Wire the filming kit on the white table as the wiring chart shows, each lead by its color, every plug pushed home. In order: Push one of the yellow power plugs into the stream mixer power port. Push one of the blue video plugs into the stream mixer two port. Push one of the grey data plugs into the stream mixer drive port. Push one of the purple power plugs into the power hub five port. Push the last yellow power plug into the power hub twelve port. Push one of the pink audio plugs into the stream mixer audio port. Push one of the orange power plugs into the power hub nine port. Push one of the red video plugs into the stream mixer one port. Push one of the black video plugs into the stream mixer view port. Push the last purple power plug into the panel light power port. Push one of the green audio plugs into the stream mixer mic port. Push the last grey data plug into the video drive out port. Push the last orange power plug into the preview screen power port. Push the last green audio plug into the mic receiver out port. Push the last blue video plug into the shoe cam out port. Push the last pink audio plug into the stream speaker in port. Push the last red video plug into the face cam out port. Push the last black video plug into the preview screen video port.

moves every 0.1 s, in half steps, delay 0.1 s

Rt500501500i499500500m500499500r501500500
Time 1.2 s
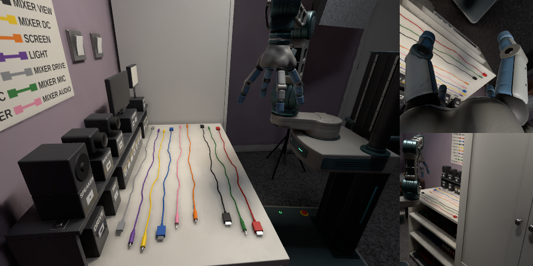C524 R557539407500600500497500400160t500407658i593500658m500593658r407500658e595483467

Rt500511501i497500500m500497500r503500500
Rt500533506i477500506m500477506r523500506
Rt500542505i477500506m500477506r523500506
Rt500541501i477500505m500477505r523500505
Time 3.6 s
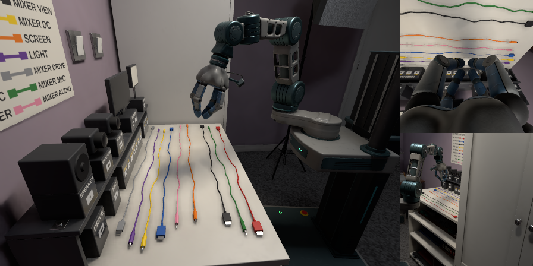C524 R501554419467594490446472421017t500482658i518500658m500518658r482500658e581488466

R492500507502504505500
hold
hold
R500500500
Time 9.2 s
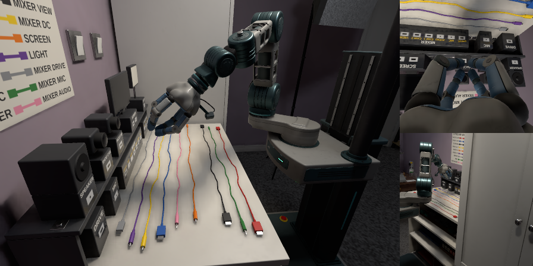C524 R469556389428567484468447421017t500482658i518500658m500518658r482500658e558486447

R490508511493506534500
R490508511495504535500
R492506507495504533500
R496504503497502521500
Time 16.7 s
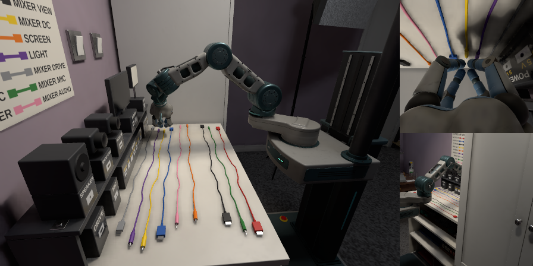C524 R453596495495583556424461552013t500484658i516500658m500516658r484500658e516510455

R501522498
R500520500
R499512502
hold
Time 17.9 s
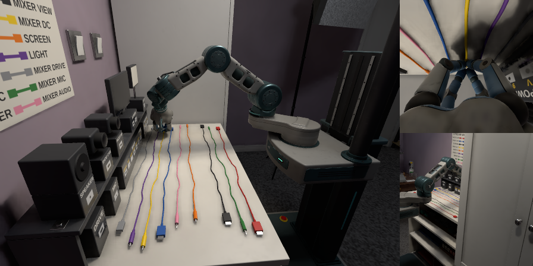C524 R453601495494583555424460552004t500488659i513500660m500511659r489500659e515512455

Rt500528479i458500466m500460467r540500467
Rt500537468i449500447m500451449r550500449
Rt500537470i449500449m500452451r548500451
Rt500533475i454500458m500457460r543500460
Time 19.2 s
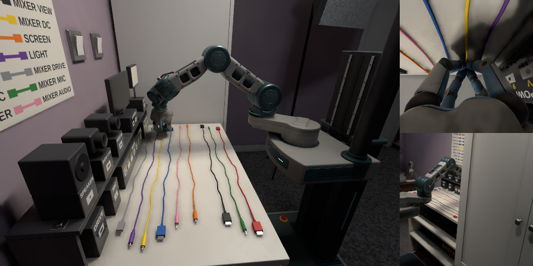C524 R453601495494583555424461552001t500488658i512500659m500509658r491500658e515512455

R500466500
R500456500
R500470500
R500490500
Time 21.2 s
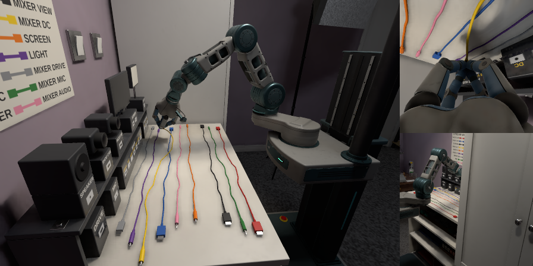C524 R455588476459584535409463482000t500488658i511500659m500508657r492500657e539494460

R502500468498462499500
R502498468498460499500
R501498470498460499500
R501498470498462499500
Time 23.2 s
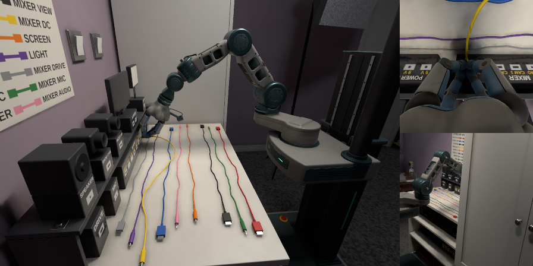C524 R442590455449586495447464424001t500488658i512500659m500508657r491500658e536498467

Rt500532477i456500461m500459464r542500463
Rt500534473i452500455m500456458r545500457
Rt500537470i450500449m500453452r548500451
R489498499
R487496499
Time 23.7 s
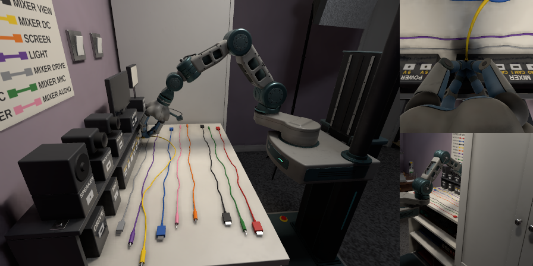C524 R441590455449586495447464424000t500488658i511500659m500508657r492500657e536498467

R486496498
R483496499
R479494497
R478494496
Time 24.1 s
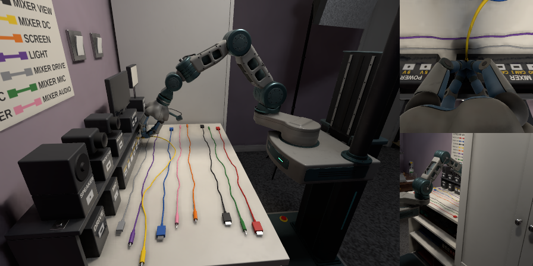C524 R441590455450586495446464424000t500488658i511500659m500508657r492500657e535498467

R478494496
hold
R489494499
R497496501
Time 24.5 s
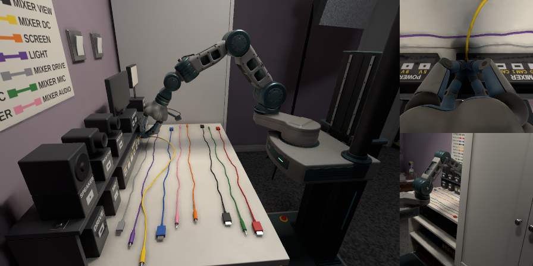C524 R440591454450586495446464424000t500488658i511500659m500508657r492500657e534499467

R502498501
hold
hold
Rt500521485i465500474
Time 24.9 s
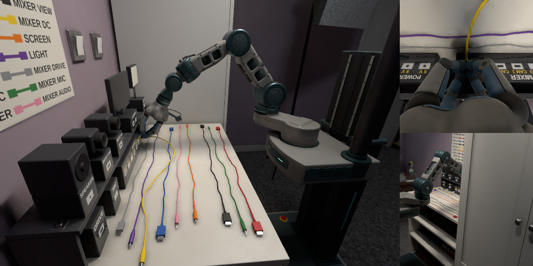C524 R440591454448585495447463424000t500488658i511500659m500508657r492500657e535498467

Rt500488499i505500500
Rt500487497i507500500
Rt500487497
Rt500497501i502500500
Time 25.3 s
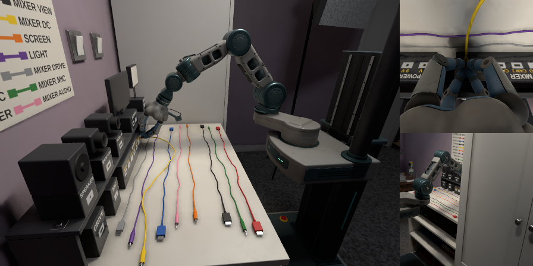C524 R440590454448585495447463424010t500479656i516500659m500507657r492500657e536498467

Rt500505502i499500499
Rt500508502i498500499
hold
Rt500503500
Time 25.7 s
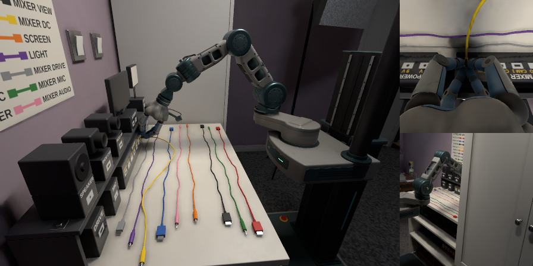C524 R440590455448585495447463424006t500482657i517500658m500507657r492500657e536498467

hold
Rt500501500
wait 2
R513486501
R527474504501502498500
R547464513503508499500
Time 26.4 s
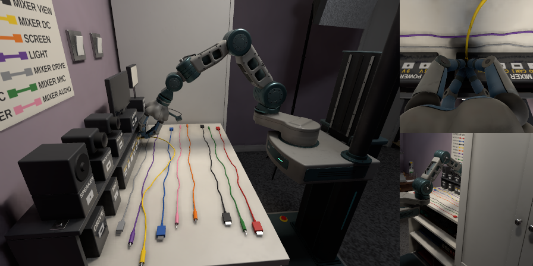C524 R441589455448585495447463424005t500484657i517500658m500507657r492500657e537497467

R557466525508514497500
R543478536511522496500
R520492542513530495500
R508500544516534494500
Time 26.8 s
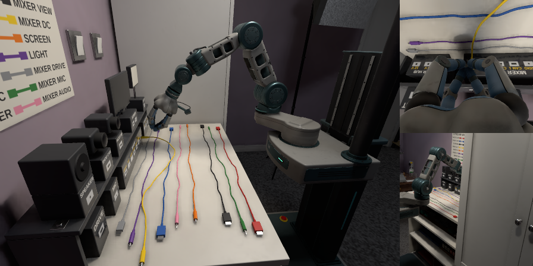C524 R451583460449586504439467428004t500484657i516500658m500507657r492500657e546492467

R507498545516534494500
R509498546516534494500
R509498546516534494500
R506498543515534496500
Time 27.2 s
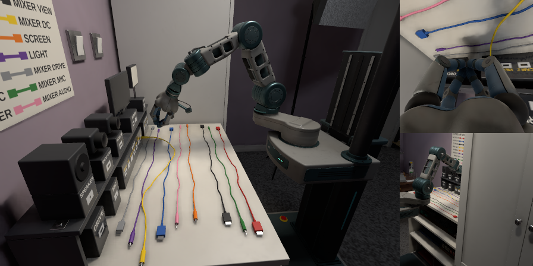C524 R453582470455586525422477441004t500484657i516500658m500507657r492500657e543492463

R507498545517534497500
R506500547518534495500
R507498545516534494500
R506498545515534496500
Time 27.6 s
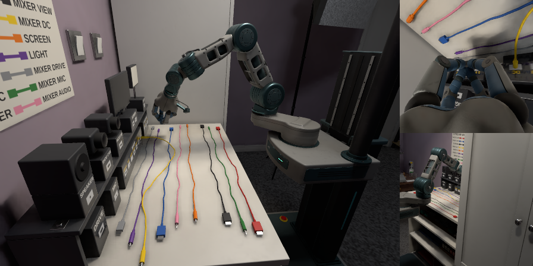C524 R455582480467584544410485460004t500484657i516500658m500507657r492500657e537494458

R507498545517532497500
R507500545518532495500
R507504545516532494500
R505520546513528495500
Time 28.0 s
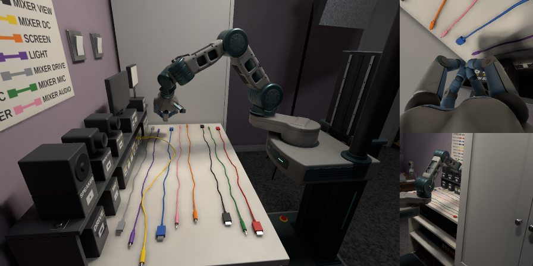C524 R457581491481579559402491481004t500484657i516500658m500507657r492500657e528499454

R504534544510522498500e455548501
R502528528507512499500e474534503
Re489512499
R498500499502500501500
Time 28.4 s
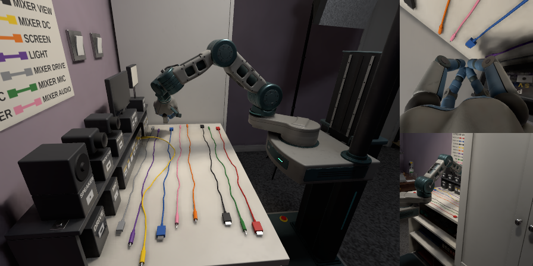C524 R458586499494575566400495497004t500484657i516500658m500507657r492500657e520507453

hold
hold
hold
Rt500488500i489500496m500470477r532500475
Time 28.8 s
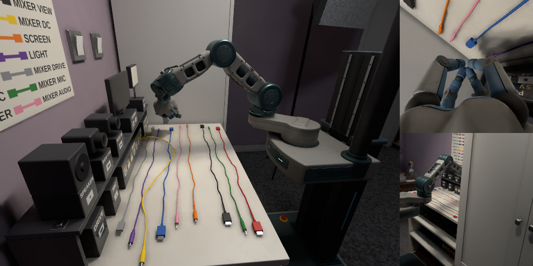C524 R458586499494574567400494497004t500484657i516500658m500507657r492500657e519507453

Rt500483500m500502500r503500497
Rt500486500
Rm500501500
hold
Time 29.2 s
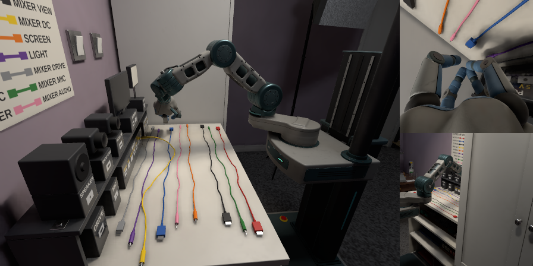C524 R458586499493574567400494497023t500469657i511500657m500511658r490500657e519507453

hold
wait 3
R500538500500502500500
R499572502
R499564502
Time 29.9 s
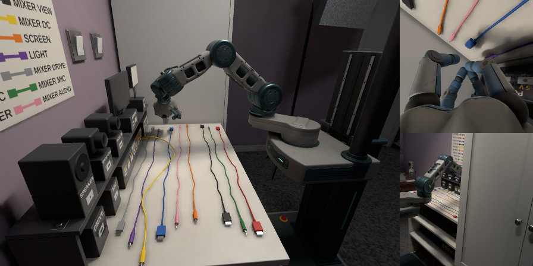C524 R458589499494574567400494497027t500468657i509500656m500513659r492500656e518509453

R500536500
R501522498
R500520500
R500512500
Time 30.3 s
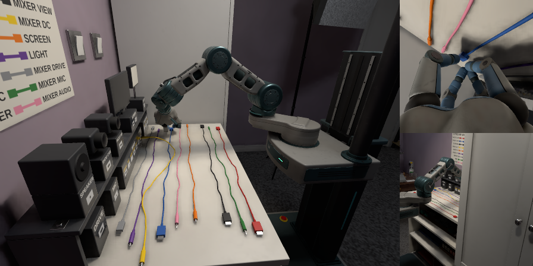C524 R458599499494574567400494498027t500467657i509500656m500513659r492500656e515513452

hold
R500500500
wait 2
Rt500505500i498500501m500492498r502500501
hold
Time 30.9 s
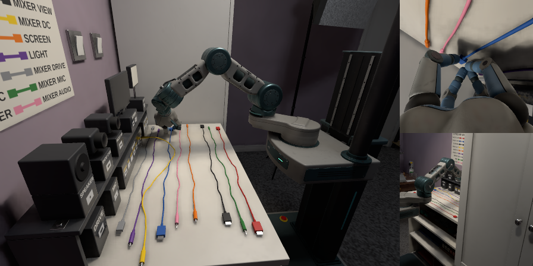C524 R458601499494574567400494497027t500467657i509500656m500513659r492500656e515514452

Rt500505500i497500501m500492498r503500501
Rt500505500
Rt500505500
Rt500505500
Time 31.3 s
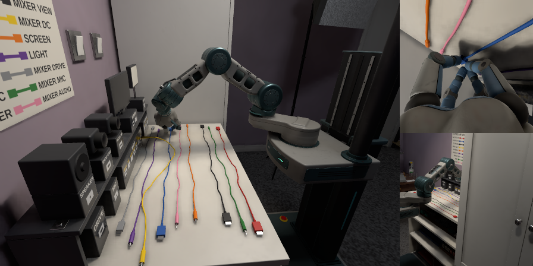C524 R458601499494574567400494497021t500473658i509500658m500513661r491500659e515514452

Rt500513494i479500487m500473484r522500486
Rt500526484i461500468m500456464r540500467
Rt500536475i452500450m500446445r549500449
Rt500534478i454500454m500449450r546500454
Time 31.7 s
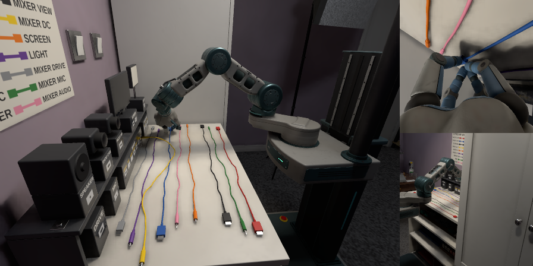C524 R458601499494574567400494498018t500475658i507500658m500511660r494500658e515514452

Rt500529483i460500464m500454460r540500464
Rt500524487i466500473m500460470r534500473
R500494500t500518491i473500481m500468478r527500481
R500484500i474500482m500469479r526500482
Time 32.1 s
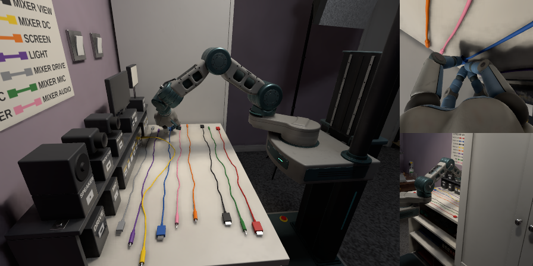C524 R458601499494574567400494497017t500475657i507500657m500511660r494500657e515514452

R500466500
R502458501t500517491
R500470500
hold
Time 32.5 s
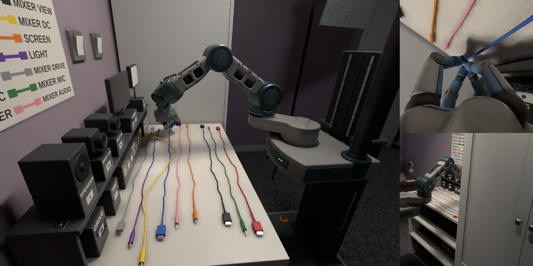C524 R458595499494574567400494497018t500474657i507500658m500511660r494500658e517511453

hold
hold
hold
R502480486500490500500
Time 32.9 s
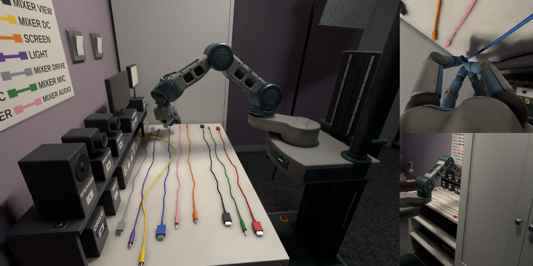C524 R458593499494574567400494497018t500474657i507500658m500511660r494500658e517510452

R506464469500478500500
R510470456500470500500
R509490449498466499500t500519491i471500479m500466476r529500479
R508500446498464499500i472500480
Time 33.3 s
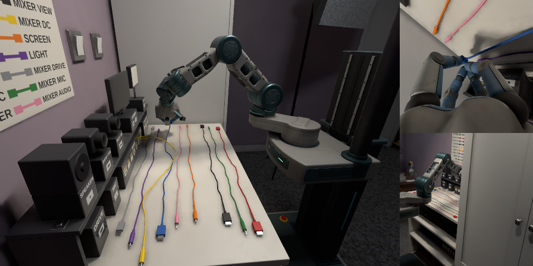C524 R459588492483574565402494481018t500474657i507500658m500511660r494500658e524504452

R509498447500462500500i471500479
R509498447500462500500i472500480
R508500446498462499500t500521489i469500476m500463473r531500476
R508500446498462499500t500521490i469500477m500464474r531500477e542484509
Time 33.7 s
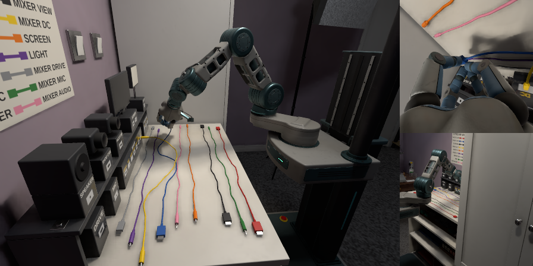C524 R460588481465574558411494454018t500474657i507500658m500511660r494500658e533498451

R507500448500462500500m500463473r531500476
R507500448500462500500t500524487i465500472m500459468r536500471
R505500447498462499500t500528484i461500466m500455462r539500465
R508500446498462499500t500531481i457500460m500452456r543500459
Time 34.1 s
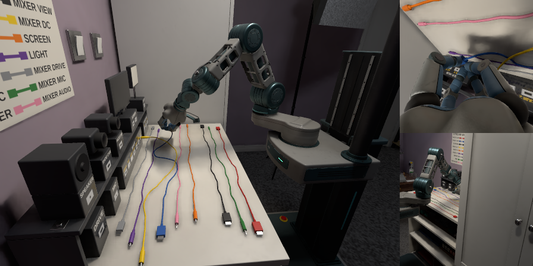C524 R461588469451574546428494431017t500474657i507500657m500511660r494500658e541494452

R509500449498462499500t500534478i454500454m500449449r546500453
R507500448498462499500t500535477i453500451m500448447r547500451
R505500447500462500500
R507500448500462500500
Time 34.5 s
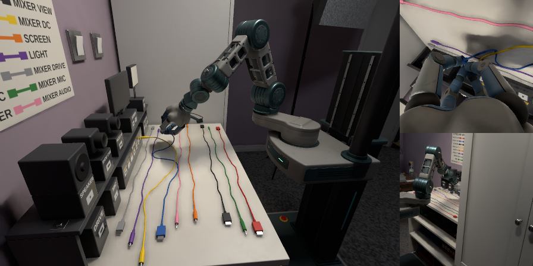C524 R462588457440575530449494414017t500474657i507500657m500511660r494500657e547491454

R507500448498462499500
R502498448498462499500
R498498448500462500500
R494500446500462500500
